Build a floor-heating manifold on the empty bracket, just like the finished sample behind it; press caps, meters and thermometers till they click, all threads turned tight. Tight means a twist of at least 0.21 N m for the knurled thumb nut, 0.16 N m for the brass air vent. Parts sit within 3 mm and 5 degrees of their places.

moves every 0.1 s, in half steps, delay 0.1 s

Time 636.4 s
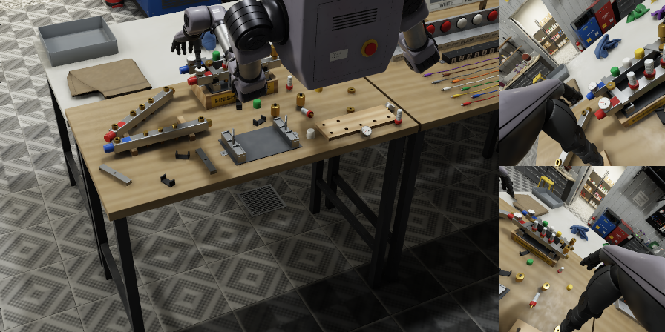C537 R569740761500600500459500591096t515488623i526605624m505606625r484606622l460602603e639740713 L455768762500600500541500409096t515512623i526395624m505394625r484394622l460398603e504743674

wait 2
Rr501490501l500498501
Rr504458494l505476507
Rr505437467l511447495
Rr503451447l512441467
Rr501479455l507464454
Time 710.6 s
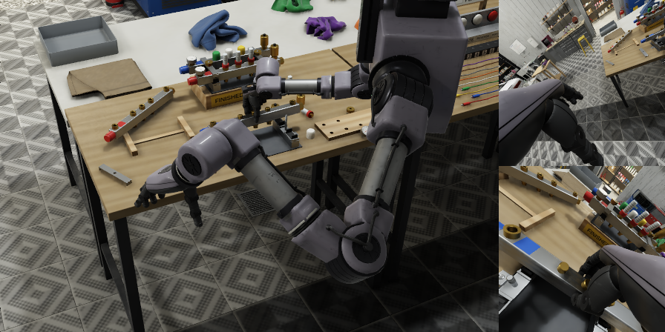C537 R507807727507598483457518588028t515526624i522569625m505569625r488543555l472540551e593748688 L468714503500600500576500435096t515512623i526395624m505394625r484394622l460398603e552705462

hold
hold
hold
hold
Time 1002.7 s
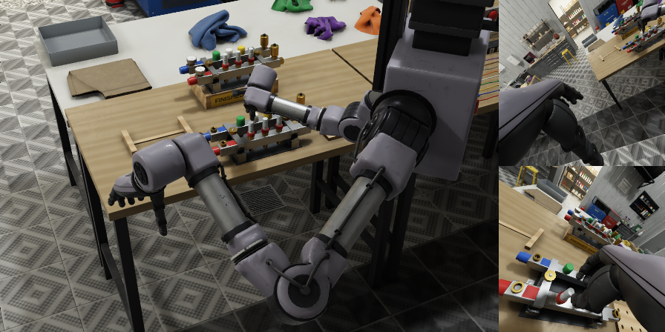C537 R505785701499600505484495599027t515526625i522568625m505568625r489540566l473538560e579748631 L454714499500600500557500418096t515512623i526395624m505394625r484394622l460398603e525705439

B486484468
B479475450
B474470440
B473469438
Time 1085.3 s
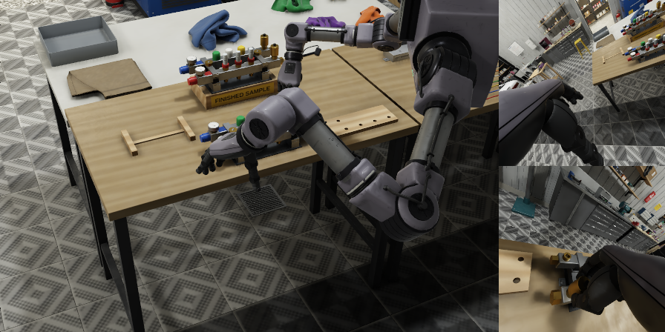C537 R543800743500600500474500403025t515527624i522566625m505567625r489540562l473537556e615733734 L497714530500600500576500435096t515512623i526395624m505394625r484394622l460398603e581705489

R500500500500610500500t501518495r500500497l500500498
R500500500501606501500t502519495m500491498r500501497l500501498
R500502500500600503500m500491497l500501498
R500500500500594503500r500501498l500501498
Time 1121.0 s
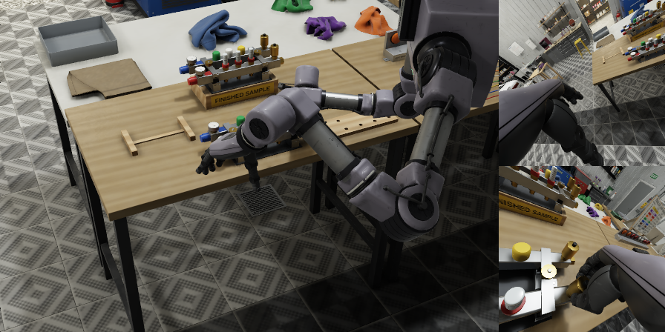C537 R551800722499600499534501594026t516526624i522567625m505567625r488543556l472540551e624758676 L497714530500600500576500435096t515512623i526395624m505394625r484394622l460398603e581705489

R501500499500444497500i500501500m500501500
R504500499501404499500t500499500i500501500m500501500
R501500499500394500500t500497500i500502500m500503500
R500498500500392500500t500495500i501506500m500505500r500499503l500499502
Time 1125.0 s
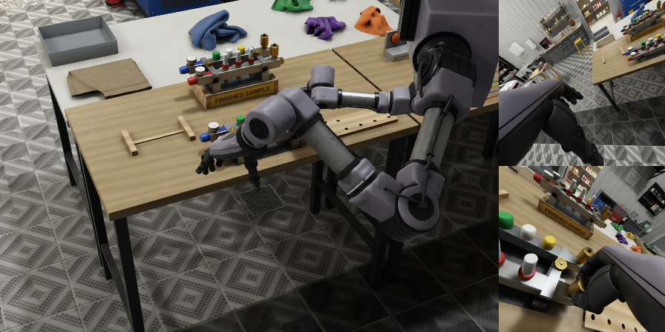C537 R551800722498600499487501599024t515527624i522566625m505567625r488543555l472540550e637757678 L497714530500600500576500435096t515512623i526395624m505394625r484394622l460398603e581705489

R504500499500606497500t499500500i500499500m500500501
R504498499500560497500i500501500m500501500
R503500497499478496500t499500500
R504502499500418497500t500499500i500500499m500501499
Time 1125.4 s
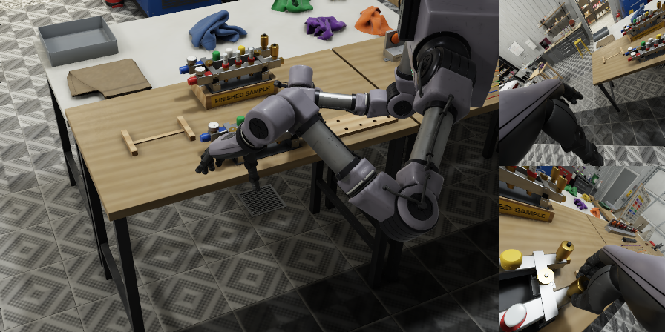C537 R551800722499600500542500591027t515526624i522567626m505569626r488543555l472540550e620758676 L497714530500600500576500435096t515512623i526395624m505394625r484394622l460398603e581705489

R503502500500396500500i500500499
R500500500500394500500t500495500i500504500m500505500r500500501
R499498499500392500500t500494500i501506500r500498505l500499504
R500498497499392501500t500496500r500497506l500499505
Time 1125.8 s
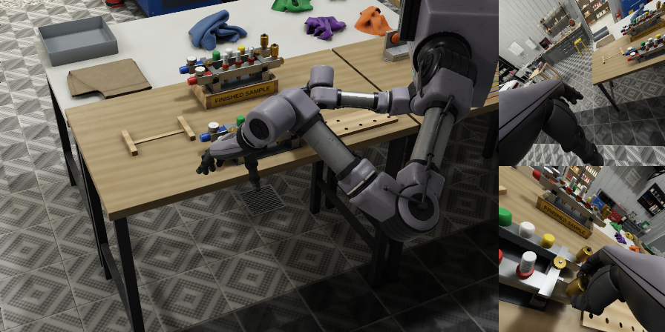C537 R551800722501600500469501595034t515523624i523571625m505572625r488543556l472540550e636757678 L497714530500600500576500435096t515512623i526395624m505394625r484394622l460398603e581705489

R500498500500394503500i500502500r500498507l500499504
R500498500500394503500r500500505l500499504
R499498499497394503500r500500504l500499504
R499496499497394503500l500499504
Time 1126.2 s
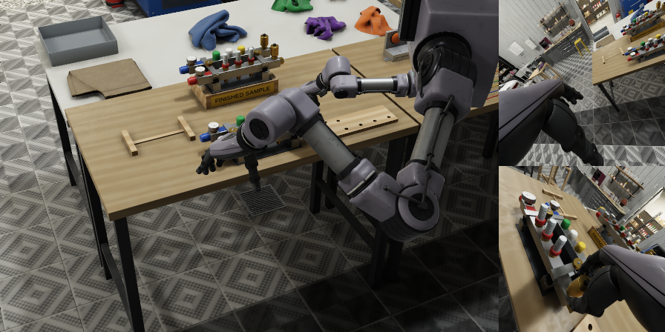C537 R551800722501600501412501547039t515520624i523574625m505574625r489540564l473539557e652750696 L497714530500600500576500435096t515512623i526395624m505394625r484394622l460398603e581705489

R500496500499394501500l500499502
R500498500499394501500
R500498500497394500500
R499496501496392501500t500504500i500497500m500497500
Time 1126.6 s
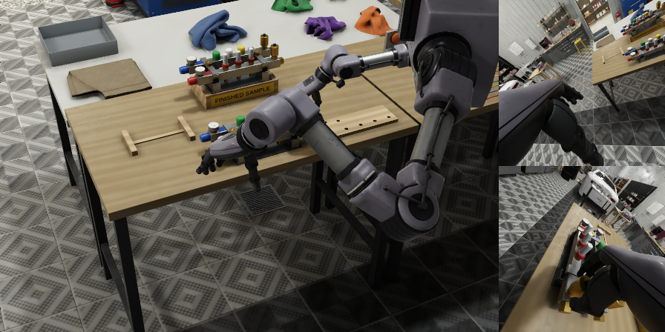C537 R552801722501600501404502472039t515520624i523574625m505574625r489540566l473538559e654735723 L497714530500600500576500435096t515512623i526395624m505394625r484394622l460398603e581705489

R497496500496396501500t500505500i500495500m500495500
R497496500497394500500t500505500i500495500m500495500
R499496499497394500500t500505500i500495500m500495500
R499496499496416501500t500504500i500495500m500499500
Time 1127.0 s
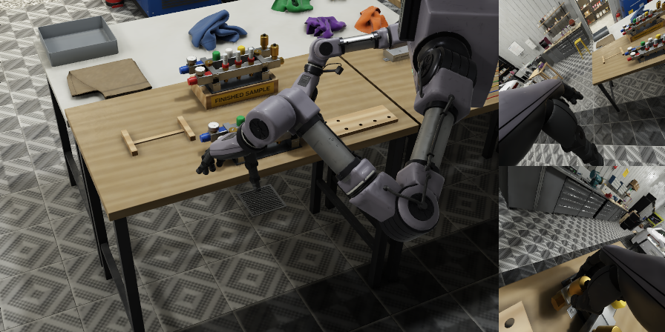C537 R552800722501600502448502414030t515525624i522569625m505569625r489540566l473538559e641729736 L497714530500600500576500435096t515512623i526395624m505394625r484394622l460398603e581705489

R499496499497454500500t501504499i500499499m500498499
Rt501512497i500497499m500495498r500501498l500500498
Rt501519494i500493498m500492497r500500497
Rt500513496i500496499m500495498r500500497l500500497
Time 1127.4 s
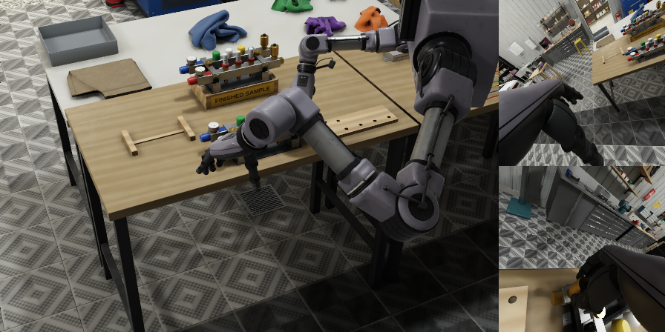C537 R552800722501600501475501403026t516526624i522566625m505568625r489540565l473538558e632734733 L497714530500600500576500435096t515512623i526395624m505394625r484394622l460398603e581705489

R497498497499522501500t500515496i500495499m500493498r500500497
R497498497500564500500t501517495i500494498m500492497r500500497l500500498
R499500499501592501500t501518494r500500497l500500498
R497500500501602501500t501516496i500495499m500493498r500501497l500500498
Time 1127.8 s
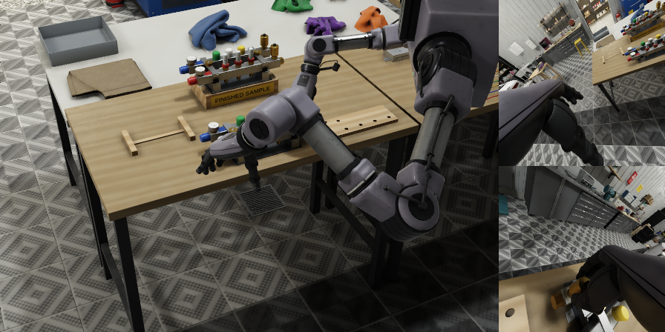C537 R552800722501600500456501410025t515527624i522566625m505567625r489540561l473538556e637731735 L497714530500600500576500435096t515512623i526395624m505394625r484394622l460398603e581705489

R497498500500606503500t501518495i500494499m500492498r500501497l500501498
R497498500500606503500t501517495m500491497l500501498
R497498500500604503500r500501498l500501498
R497500500501606501500i499493498l500501498
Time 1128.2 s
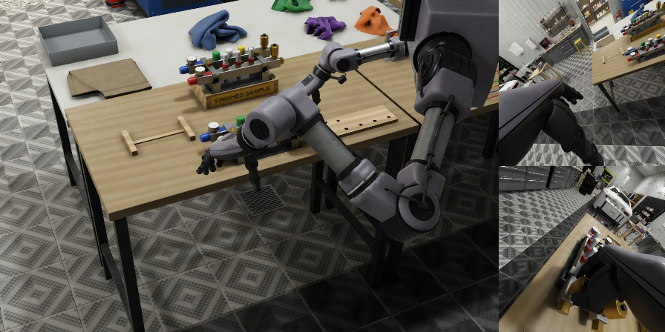C537 R552800722501600500407501464025t515528624i522567625m505568625r488541557l473538553e651731730 L497714530500600500576500435096t515512623i526395624m505394625r484394622l460398603e581705489

R497500500503606500500
R499498501503606500500
R500498503501606499500
R500500503501606499500
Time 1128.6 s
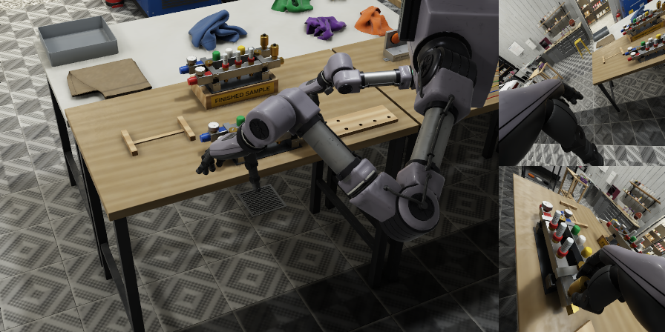C537 R551800721500600499412500547025t515528624i522567625m505568625r488542556l472539551e655746704 L497714530500600500576500435096t515512623i526395624m505394625r484394622l460398603e581705489

R500500503503604497500
R503500503503604497500t501513496i500494498m500492497r500501499l500501499
R503500503501606499500t500511497i500495499m500493498
R503500503500604497500
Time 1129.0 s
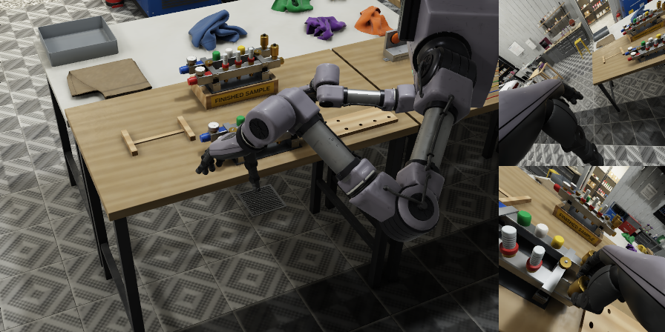C537 R551800722499600499469500595025t515528624i522567625m505568625r488543556l472540551e641756681 L497714530500600500576500435096t515512623i526395624m505394625r484394622l460398603e581705489

R504500501500606497500t500506499i500497500m500496499
R504498501500606497500t499500500i500499500m500499500r500499501l500499501
R503498500500558497500t500500499i500500499m500501500
R500500500500478497500t500500499i500500499
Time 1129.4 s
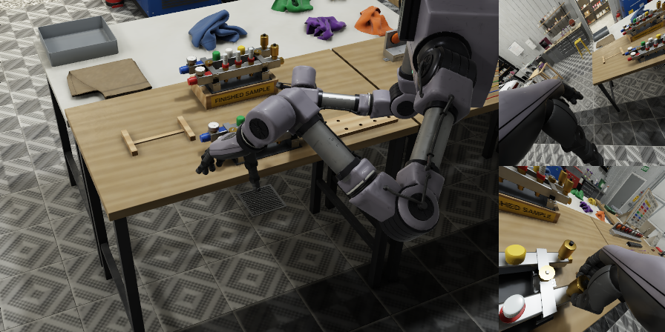C537 R551800722499600500541501591027t515526624i522568625m505568625r488542556l472540551e622758676 L497714530500600500576500435096t515512623i526395624m505394625r484394622l460398603e581705489

R503502497499418499500t501500500i500501500m500502500
R504500499500398500500i500501500m500502500
R500498500501394501500t500496500i500504500m500505500
R499498499501390501500t500495500i500505500m500503500r500499504l500499504
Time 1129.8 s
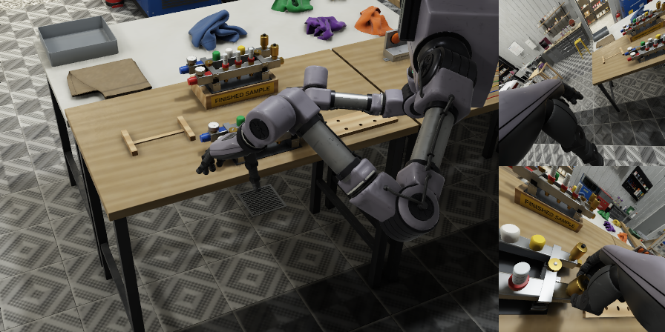C537 R551800722501600499488501599030t516525624i523570625m505571625r488542556l472539551e631758676 L497714530500600500576500435096t515512623i526395624m505394625r484394622l460398603e581705489

R500498500499392501500m500502500r500499505
R500498500499394501500i500501500r500499505l500499505
R500498500500396503500r500499505l500499504
R500498497499394504500r500499505l500499504
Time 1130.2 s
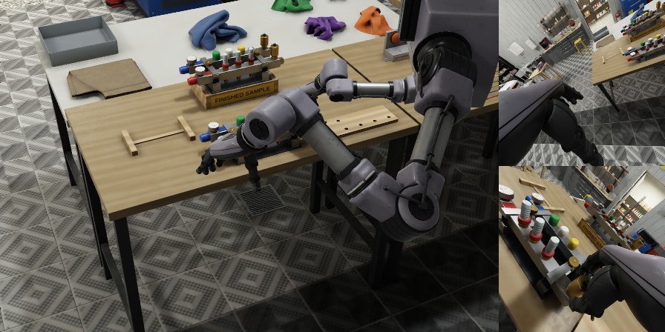C537 R551800722502600500422501563038t515521624i523574625m505573625r489541562l473538556e649753690 L497714530500600500576500435096t515512623i526395624m505394625r484394622l460398603e581705489

R501498499497394503500
R500496500499390501500l500500501
R500496500499394501500
R500498500497396500500
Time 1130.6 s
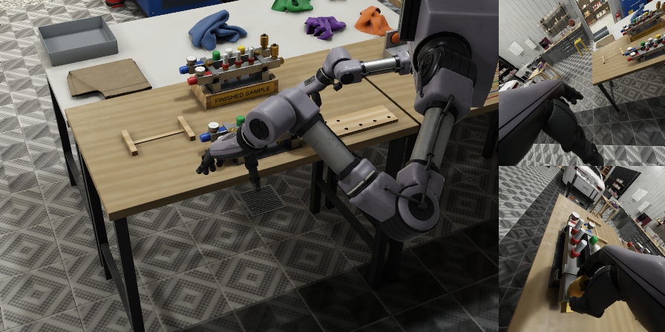C537 R552800722501600501400501491038t515520624i523574625m505574625r489540566l473537559e655739717 L497714530500600500576500435096t515512623i526395624m505394625r484394622l460398603e581705489

R499498501497394500500t500502500i500498500m500496500
R497496500496392501500t500504500i499494500m500495500
R499496499496392501500i499491500m500495500
R499496499497394500500t499503500i500496500m500495500
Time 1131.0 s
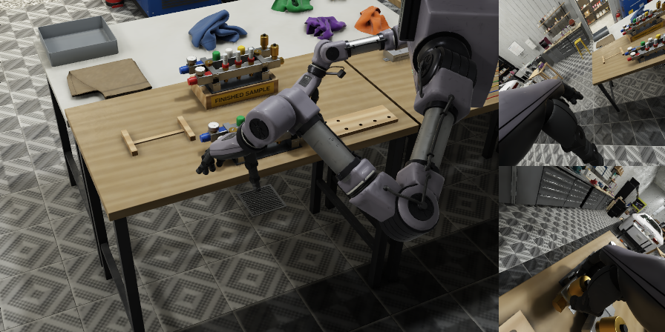C537 R552801722501600501433502426032t516523624i523570625m505570625r489540566l473537559e645729735 L497714530500600500576500435096t515512623i526395624m505394625r484394622l460398603e581705489

R499496499497414500500t499503500i500496500m500499500
R499496499497454500500t500503500i500501500m500501499
Ri500499500m500498499
Rt501510498i500495499m500493498r500500498l500501498
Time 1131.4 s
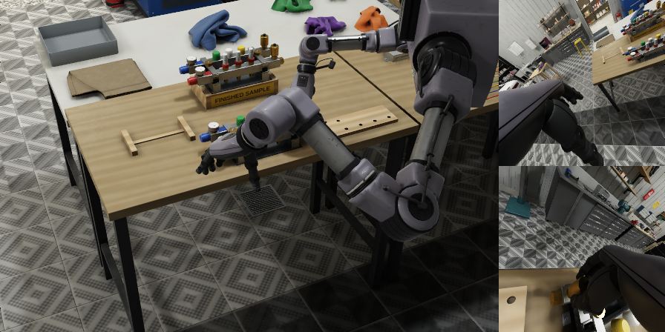C537 R552800722500600501475501403028t515525624i522567625m505569625r489540566l473537559e632734733 L497714530500600500576500435096t515512623i526395624m505394625r484394622l460398603e581705489

Rt501517495i499491498m500490497r500500497l500500497
Rt501513496i500495498m500494498r500500497
R499498499500506500500t501514497i500495499m500493499r500500497l500500498
R499500499500542500500m500493498r500500497l500500498
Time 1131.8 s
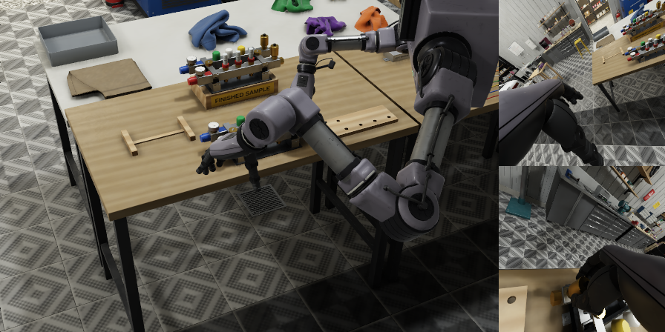C537 R552800722500600500475500403025t515526624i522565625m505566625r489540563l473538557e632734733 L497714530500600500576500435096t515512623i526395624m505394625r484394622l460398603e581705489

R499500499500582500500t501515497i500494499r500500497l500500498
R500500500500602500500t501514497r500500497l500500498
R500500500501604501500t501515496m500492497r500501497l500501498
R500500500501602501500t502517495i499492498m500491497l500501498
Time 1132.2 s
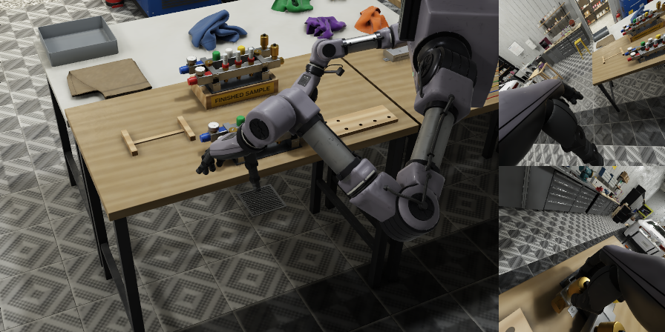C537 R552800722502600500426501433025t515526624i522565625m505567625r489540559l473538554e643729736 L497714530500600500576500435096t515512623i526395624m505394625r484394622l460398603e581705489

R499500499500604503500t502519494i499491497m500489496r500501498l500501498
R500500500501604501500r500501499
R500500500501604501500r500501499l500501499
R500500500503606500500r500501499
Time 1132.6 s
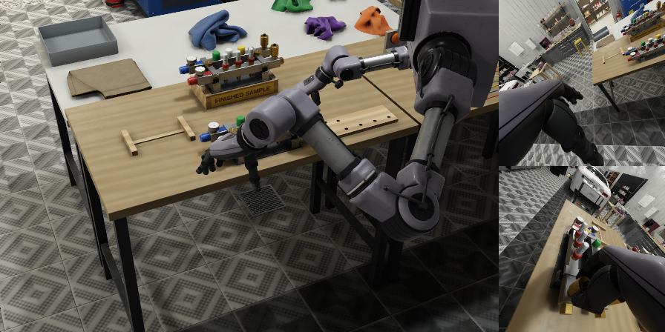C537 R551800722501600499400501502024t515527624i522566625m505567625r488542557l473539552e655736721 L497714530500600500576500435096t515512623i526395624m505394625r484394622l460398603e581705489

R500500500503604500500
R500500500503604500500
R501500501501606499500
R501500501501606499500
